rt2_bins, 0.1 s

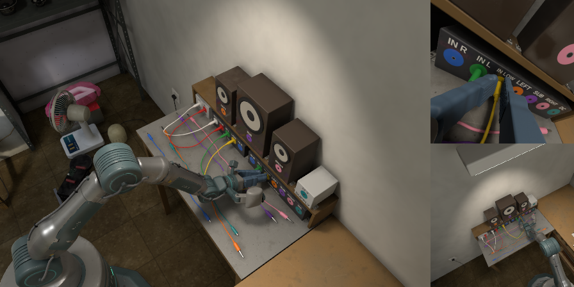R 810 127 56, 94 13 -33, 24 -91 33, 10. Base. Camera 456 -517 1167, 16 60 -78, 95 -30 -3

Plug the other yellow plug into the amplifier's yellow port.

0 129 128 128 128 128 128 255 128 128 128
